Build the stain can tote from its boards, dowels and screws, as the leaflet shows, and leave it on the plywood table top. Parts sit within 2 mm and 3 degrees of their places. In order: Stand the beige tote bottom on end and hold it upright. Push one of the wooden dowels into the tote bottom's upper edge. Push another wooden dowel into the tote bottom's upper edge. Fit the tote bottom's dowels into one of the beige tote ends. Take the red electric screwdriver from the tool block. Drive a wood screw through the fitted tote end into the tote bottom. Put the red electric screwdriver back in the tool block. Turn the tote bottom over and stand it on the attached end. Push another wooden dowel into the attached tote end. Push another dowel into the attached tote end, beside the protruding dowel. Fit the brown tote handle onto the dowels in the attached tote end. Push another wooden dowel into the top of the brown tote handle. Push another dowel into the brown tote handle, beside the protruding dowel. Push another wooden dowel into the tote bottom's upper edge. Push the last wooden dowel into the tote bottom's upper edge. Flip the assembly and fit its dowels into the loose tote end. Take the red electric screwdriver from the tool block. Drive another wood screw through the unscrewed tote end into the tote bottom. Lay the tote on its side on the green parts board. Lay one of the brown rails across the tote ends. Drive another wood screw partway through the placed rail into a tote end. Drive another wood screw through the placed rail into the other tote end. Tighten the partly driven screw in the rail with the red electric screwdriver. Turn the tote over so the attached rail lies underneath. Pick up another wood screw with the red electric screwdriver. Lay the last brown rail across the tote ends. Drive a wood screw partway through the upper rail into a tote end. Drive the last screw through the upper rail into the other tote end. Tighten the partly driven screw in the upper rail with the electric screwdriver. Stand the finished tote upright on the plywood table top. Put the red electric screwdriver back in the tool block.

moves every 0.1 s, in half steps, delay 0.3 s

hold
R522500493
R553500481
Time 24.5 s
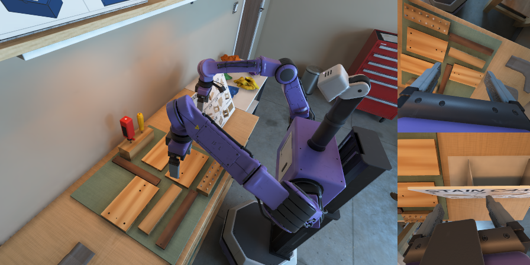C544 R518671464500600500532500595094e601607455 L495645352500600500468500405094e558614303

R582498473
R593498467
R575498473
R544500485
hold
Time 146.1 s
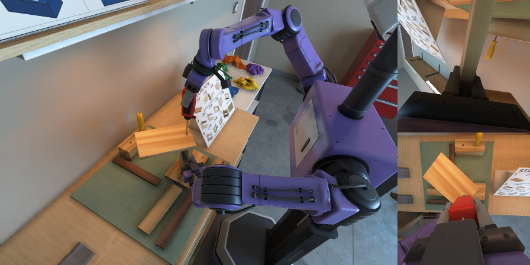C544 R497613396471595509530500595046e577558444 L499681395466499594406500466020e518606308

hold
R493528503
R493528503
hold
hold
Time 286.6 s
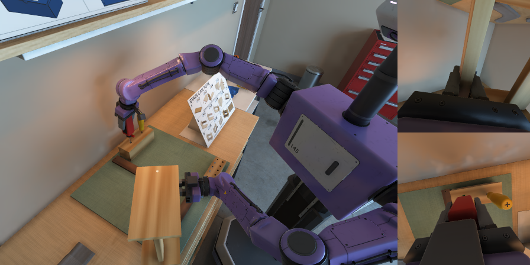C544 R428673426478597513548500588046e519593438 L478668342400502490509498400020e565627280

R502468498
hold
hold
hold
hold
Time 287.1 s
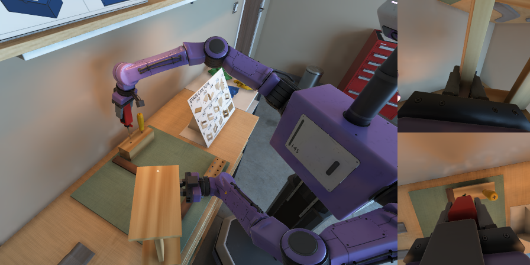C544 R429657426477597513548499588046e521587440 L479668342400502490510498400020e566627280

hold
R504494499
hold
R504494499
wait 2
R507494469 L514492472
R510494437e494494482 L526492444
R513494401 L540492410
R517494385 L545494397e528476410
R517494377 L544494399
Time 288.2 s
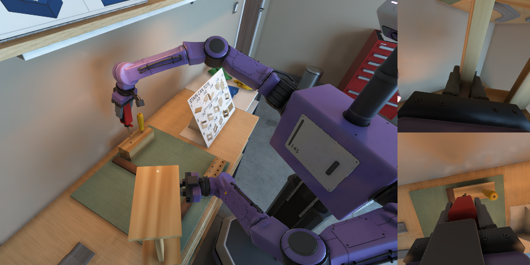C544 R429657425477597513548500588046e521586439 L479668341400502491509498400020e566627280

R518494379 L539494416
R516496379 L523494450
R515498383 L511494478
R516498381e485500429
R515496383e487506430
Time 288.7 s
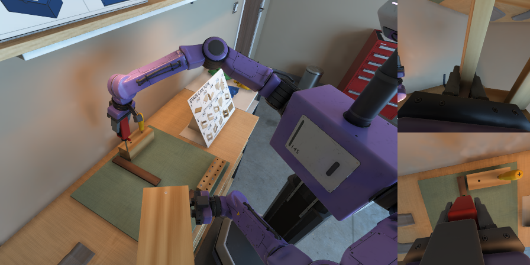C544 R431657401477596513548499588046e518584429 L488668322400502491509498400020e571622262

R516494391
R514494409 L504496499
R508494442
R506496475
hold
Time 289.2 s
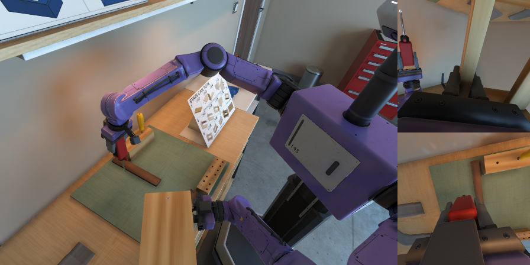C544 R434657376478597513548499588046e515584413 L489668319400502490510498400020e572621260

hold
hold
hold
R504494499
hold
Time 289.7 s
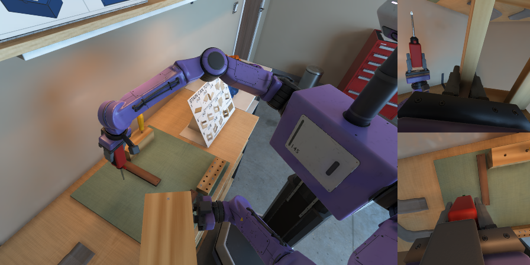C544 R435657369477597513548500588046e515584408 L489668319400502490509498400020e572621260

L502494500
hold
hold
hold
B500500499
B500500493
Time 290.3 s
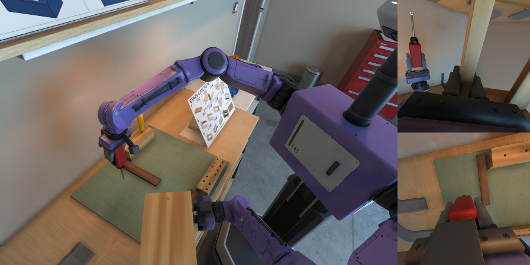C544 R435657369477597513548500588046e515584408 L489667319400502490509498400020e572621260

B500500481
R503492505 L503490503 B500500466
B500500452
L503490507 B500500440
R503496507498502500500 L503494507 B500500431
B500500425
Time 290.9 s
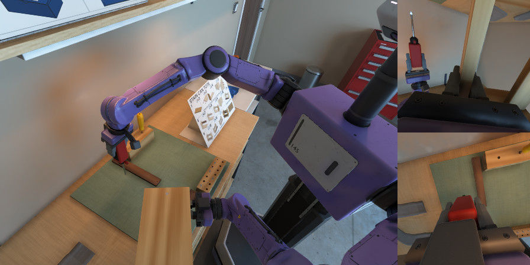C544 R436657377478596514552499585046e518584413 L487667325400502495505498400020e568621262

B500500421
R506494501 B500500420
L504494501 B500500423
B500500428
B500500435
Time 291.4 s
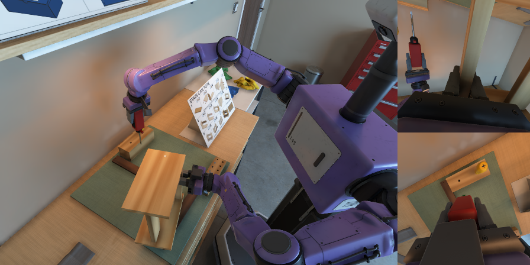C544 R446656423482597518572500570046e534584438 L483667360402502520480498402020e546621279

B500500444
R501496494 B500500457
L501496494 B500500471
R500496492 B500500485
R500498492502498500500 L500498492
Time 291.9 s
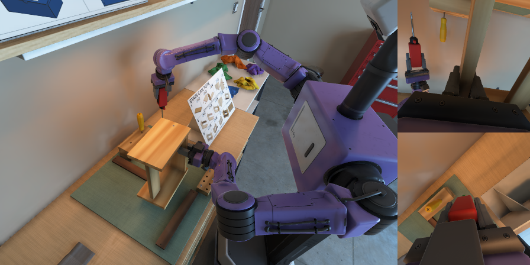C544 R467656466487597522587500550046e556584458 L487667395410502543457498410020e528621301

hold
hold
R502496498 L502496498
hold
hold
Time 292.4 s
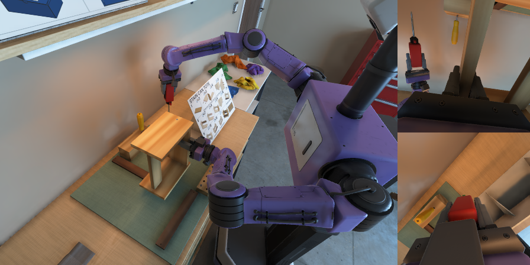C544 R473657474488597523589500546046e561584461 L489667402412502548452498412020e525621306

hold
R519486469500490500500 L503486495509502504500
R537478443500480500500 L504478493523504507500
R560472413500472500500 L505468487535506508500
R575474400500470500500e552442524 L506462483539506508500
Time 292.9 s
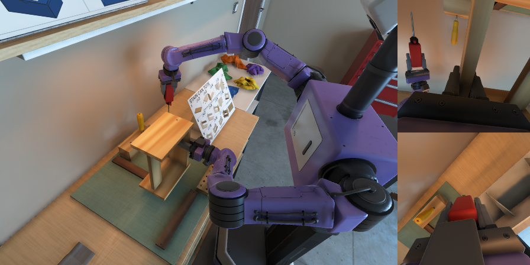C544 R473657473488597523589500546046e561584461 L489667402412502548452498412020e525621306

R585482394500470500500 L502456482540506505500
R589488392500470500500 L496456483540508505500
R592496397500470500500e548458515 L491454486540510503500e501506476
R595500400498468500500e544466514 L489454485540510503500
R599506403498468500500e540474513 L487454485539510500500
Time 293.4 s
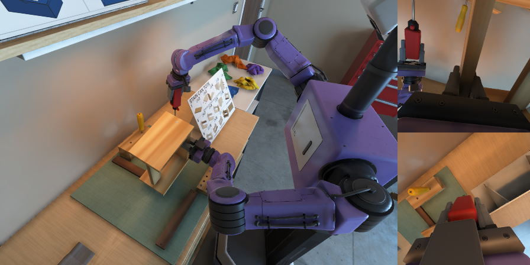C544 R484653457484596521579500561046e570573465 L489662399414487550449519416020e525622303

R603508404500468500500e533474507 L486452487539510498500
R604514406500470500500e526478502 L482454488540512496500
R604516408500470498500e521478496 L482454490540512496500
R602518408500470498500e514482491 L480458489540512496500
R600520407500468500500e507482485 L480460489540512494500
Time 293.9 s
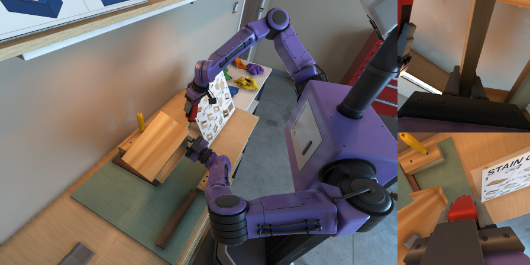C544 R504654435479596517563500578046e580565468 L486653396418473550443546432020e526623298

R600522405500468500500e498482479 L479462491541512492500
R597528411500468500500 L481464492539512492500
R574540432498474500500 L483466492539512492500
R546550459498480500500 L483468492539514490500
R518540481 L483470494539514488500
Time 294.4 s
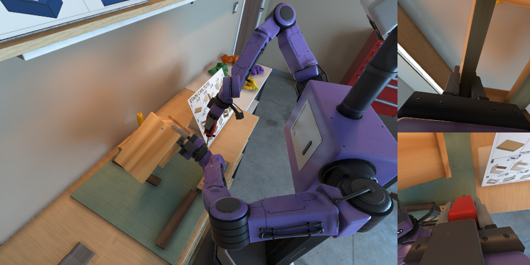C544 R525658416475596512543500590046e582561466 L482645395420463548442569457020e526622296

R508522493 L482474498539514488500
L484478497539512488500
L489480495539512488500
L491482496540512486500
L493486496538512484500
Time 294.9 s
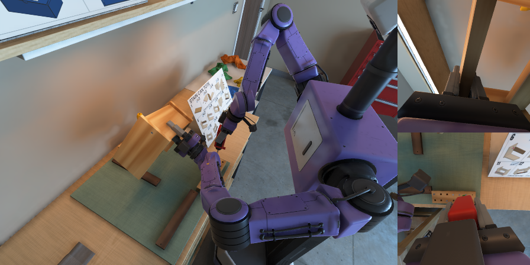C544 R535667407474596508530500595046e577561461 L477639393421458544448584486020e526622296

L495490497538512484500
L497494497538512484500e504516501
L498498498541512482500
L500502498543512481500
R502496498 L503504497541512480500
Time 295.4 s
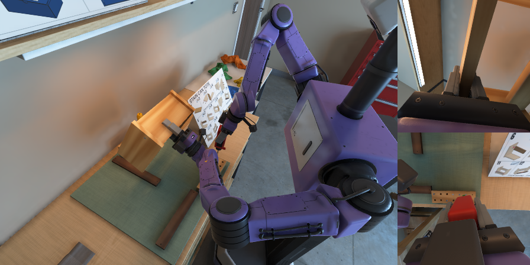C544 R535667407474596508530500595046e577561461 L475637393419457540460590516020e526623297

L507508497541510480500
L509514496541510480500
L513518497542508478500
L515522497542510478500
L519526498540508478500
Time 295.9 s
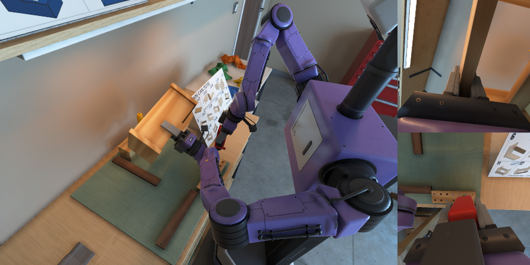C544 R535667407474596508530500595046e577561461 L475639392416459535477586546020e526626297

L521530496542508478500
L526536495540508476500e512532503
L529542496540508474500e512534501
L531548497540506474500e514536501
L536552495540504474500
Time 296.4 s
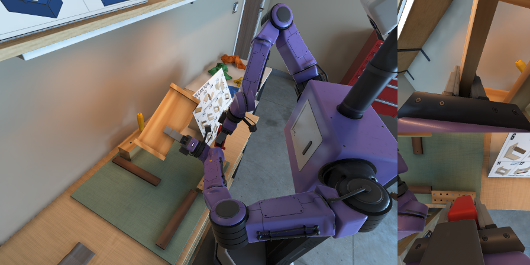C544 R535667407474596508530500595046e577561461 L477645392411465529495571570020e528631299

L538556496540504474500
L540564494540504474500
L540572494540504474500
L542578495538502474500
L542584495539500472500e527546508
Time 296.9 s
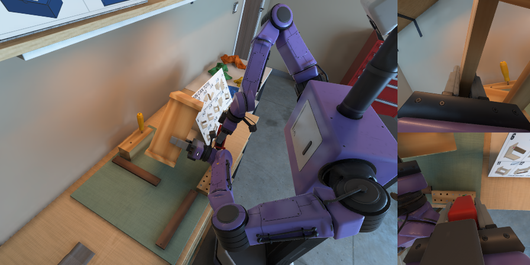C544 R535667407474596508530500595046e577561461 L484657391406476525511548587020e531638300

L542594495539500472500e531548509
L538602494539500472500e532548511
L529596496531500478500e530540515
L519586496524498485500
L509568498514498491500
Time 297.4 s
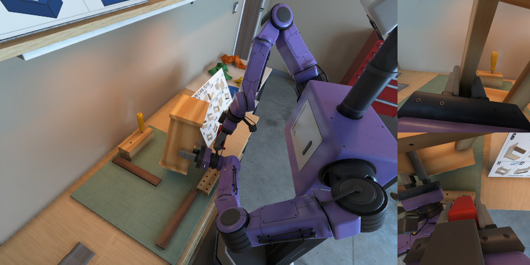C544 R535667407474596508530500595046e577561461 L493675390403490522520519596020e536648302

L504554499509500496500
L502532498
hold
hold
hold
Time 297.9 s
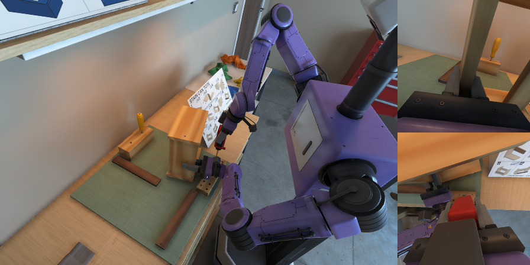C544 R535667407474596508530500595046e577561461 L496693390402499520520501598020e541655305

hold
hold
hold
R500498502
R497500503
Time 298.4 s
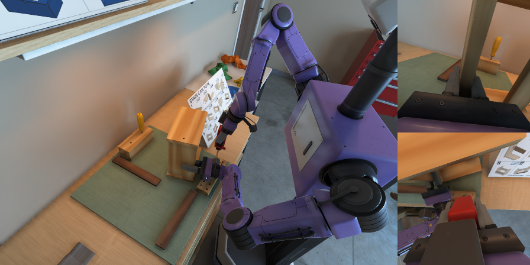C544 R535667406474596508530500595046e577561461 L496694390402499520520500598020e541655306

hold
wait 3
R500506498500498498500
R501516496e482512496
R500520498502498498500e481514494
R500518498
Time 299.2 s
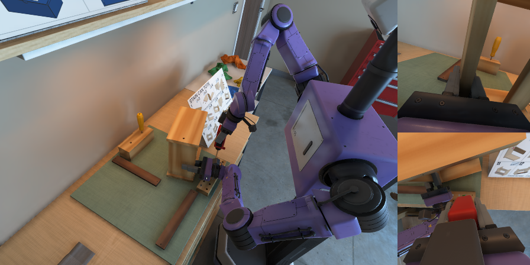C544 R535667407474596508530500595046e577561461 L496694390402499520520500598020e541655306

R500514500
R502510500
R500506500
R500502500
R500496500
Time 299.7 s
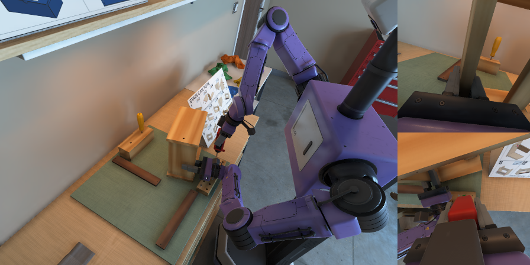C544 R535671406475596509529499596046e574563460 L496695390402499520520500598020e541655306

R500488500
R500480500
R500474500
R500470500
R500468500
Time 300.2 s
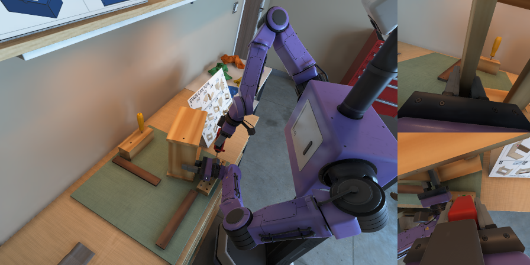C544 R535671407475596509530499596046e574563460 L496695390402499520520500598020e541655306

R500464500
R500464500
R500464500e520494512
R500470500e516496512
R500478500e510498508
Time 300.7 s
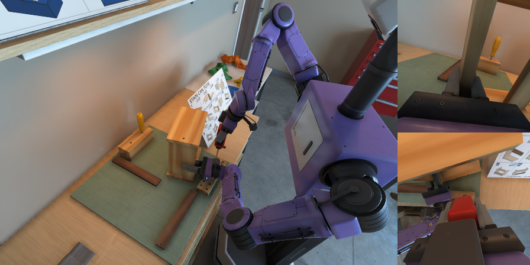C544 R535664407474596509529499596046e578560461 L496695390402499520520500598020e541655306

Re506498501
hold
hold
hold
R490468492499502496500
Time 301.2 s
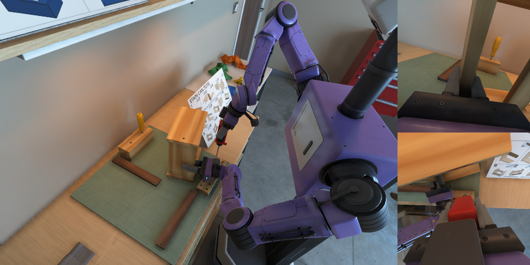C544 R535660407474596509529499596046e581559463 L496695390402499520520500598020e541655306

R479436483499506494500
R467400474497506493500e519478488
R463386472499506494500e518476483
R459378471499504496500e514478481
R459378473499504496500e512476474
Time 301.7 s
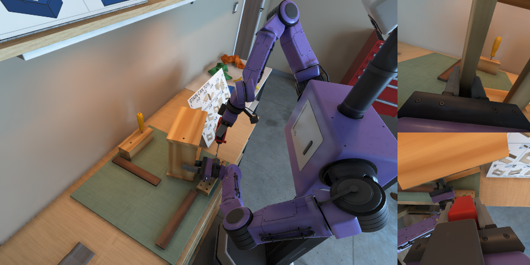C544 R532653405477597509531499595046e582558462 L496695390402499520520500598020e541655306

R455378472e507476469
R453378473498502498500e502478464
R446380474e494480460
R440382477e489484455
R431390477500500502500e480488451
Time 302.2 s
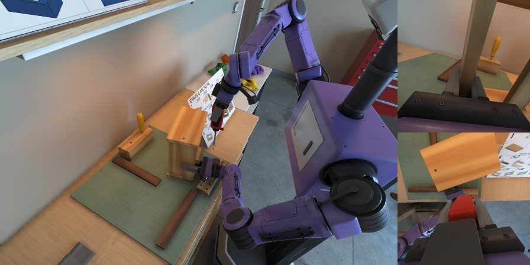C544 R524628399481598509534498594046e585553458 L496695390402498520520500598020e541655306

R421398479501498504500e471494445
R408412480501496506500e460502440
R400432480502494509500e450512440
R409478484500494510500e452522457
R431520489500494510500
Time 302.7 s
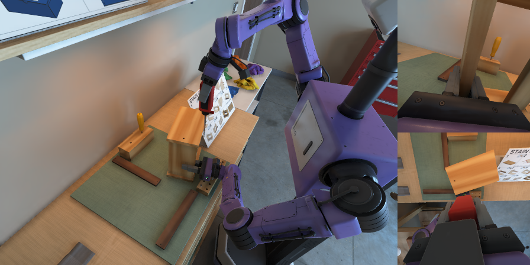C544 R509604394481598509534498594046e582549448 L496695390402498520520500598020e541655306

R460534495
hold
hold
hold
hold
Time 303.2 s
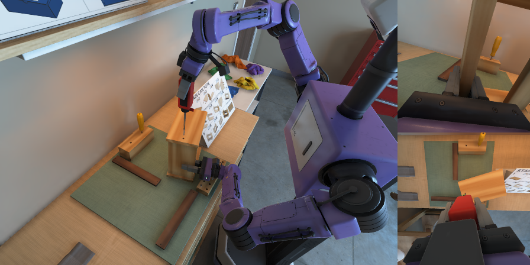C544 R493602391475597508530500595046e573553439 L496695390402499520520500598020e541655306

R500500500
hold
R504508499
R507516497
R506520499
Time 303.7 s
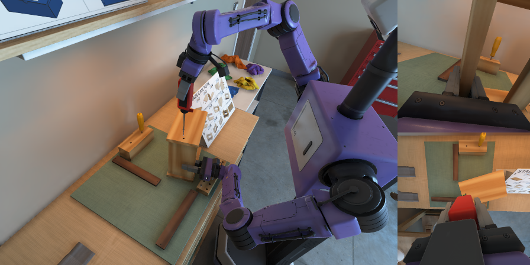C544 R493602391475596508530500595046e573553439 L496695390402499520520500598020e541655306

R502518500
R502518500
R500518500
R502520500
R500520500
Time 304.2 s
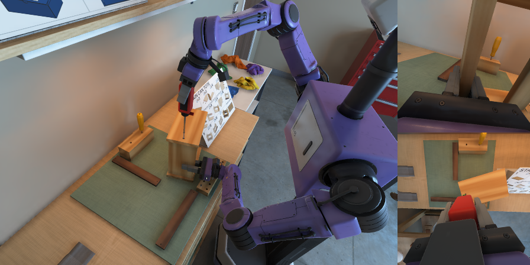C544 R494606391475596508530500595046e573554440 L496695390402499520520500598020e541655306

R500518500 L502506498
R500514500
R500512500
R500514500
L504504499
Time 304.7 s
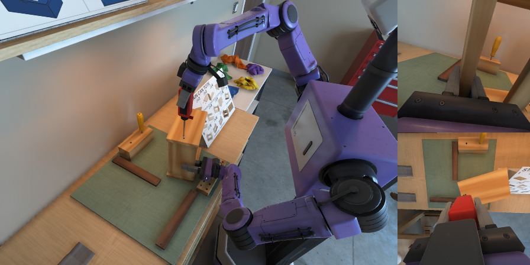C544 R494610391475596508530500595046e572554440 L496695390402499520520500598020e541655306

hold
hold
R502514500
R502514500499502496500
hold
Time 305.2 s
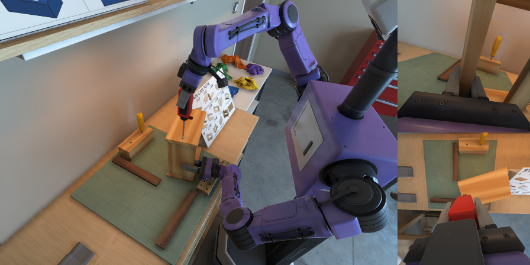C544 R494610391473596508530500595046e572554440 L496695390402499520520500598020e541655306

hold
hold
hold
R502518500e489510506 L504504499
R502522500
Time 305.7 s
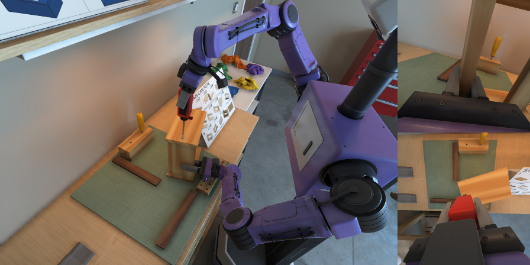C544 R494611391473596508530500595046e572554440 L496695390402499520520500598020e541655306

R502526500 L502506498
R502528500
R500530500
hold
hold
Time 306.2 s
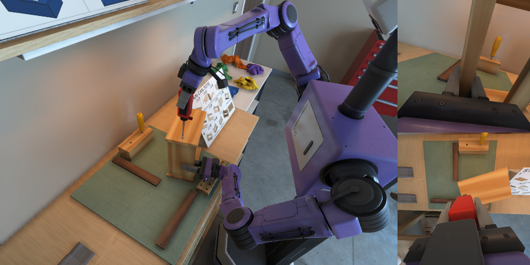C544 R494611391473596508530500595046e572555441 L496695390402499520520500598020e541655306

hold
R500530500
hold
hold
hold
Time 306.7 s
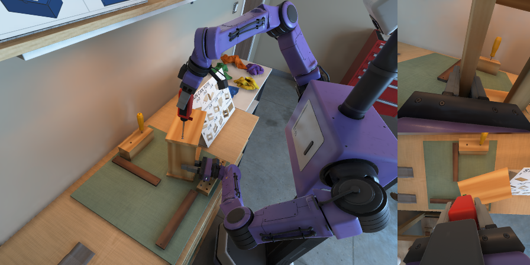C544 R494611391473596508530500595046e572555441 L496695390402498520520500598020e541655306

R498528502
hold
R500528502
R500528500
R500528500
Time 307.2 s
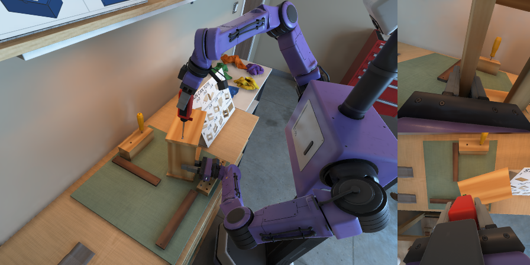C544 R494612391473596508530500595046e572555441 L496695390402498520520500598020e541655306

hold
R500528500
hold
hold
hold
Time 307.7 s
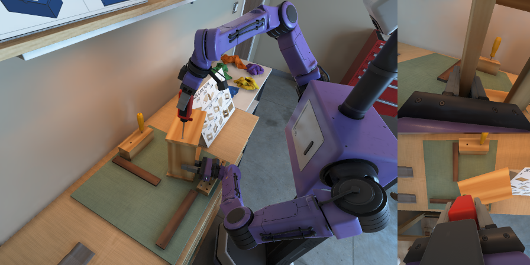C544 R494612391473596508530500595046e572555441 L496695390402498520520500598020e541655306

hold
hold
hold
R500526502
R500528502
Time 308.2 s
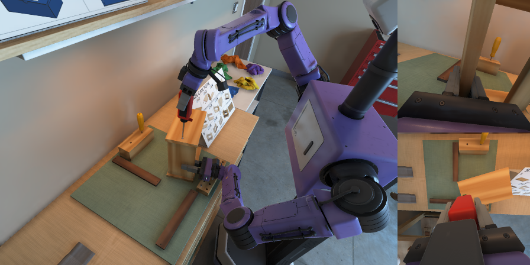C544 R494613391473596508530501595046e572555441 L496695390402498520520500598020e541655306

hold
R500528500
hold
hold
R500528500
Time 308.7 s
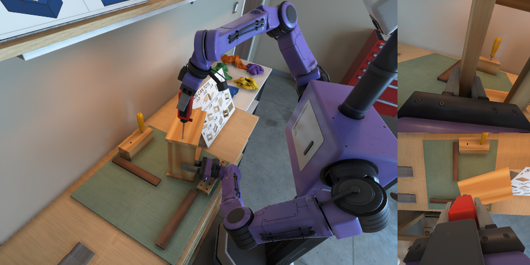C544 R494613391473596508530501596046e572555442 L496695390402498520520500598020e541655306

hold
R500528502499502494500
hold
hold
hold
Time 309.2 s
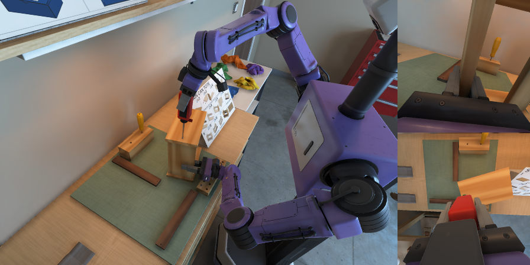C544 R494613391473596508530501596046e571555441 L496695390402498520520500598020e541655306

R500528500
hold
hold
hold
hold
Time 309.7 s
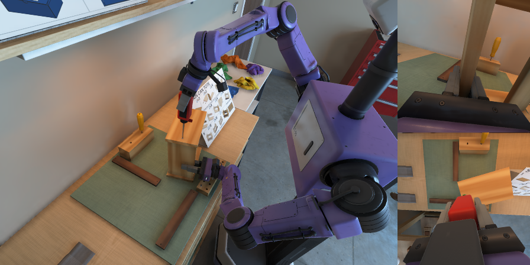C544 R494614391473596508529501596046e571555442 L496695390402498520520500598020e541655306

R500528502
hold
hold
hold
R500528500
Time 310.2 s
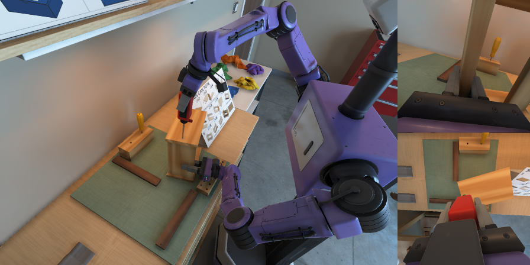C544 R494614391473596508529501596046e571555442 L496695390402497520521500598020e542655306

R500530500
hold
hold
R498530502
hold
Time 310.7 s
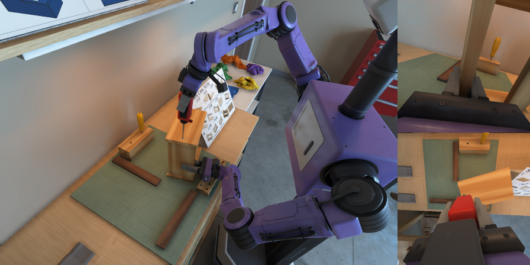C544 R494614391472596508529501596046e571555442 L496695390402497521521500598020e542655306

hold
R500530502
hold
hold
hold
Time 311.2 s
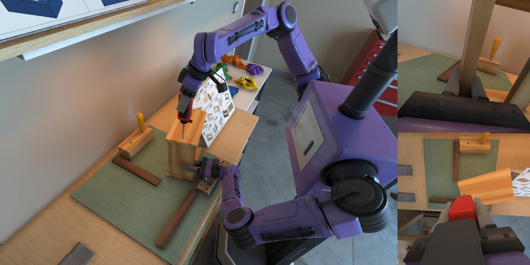C544 R494614391473596507529501596046e571555442 L496695390402497521521500598020e542655306

hold
hold
hold
hold
hold
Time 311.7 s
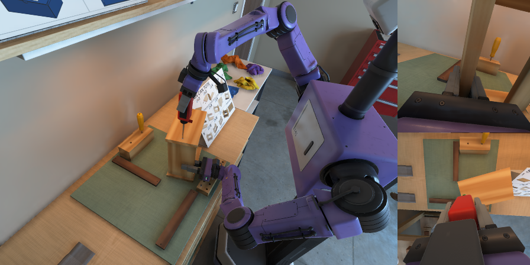C544 R494614390472596507528501596046e571555442 L496695390402497521521500598020e542655306

R498532502
hold
hold
hold
hold
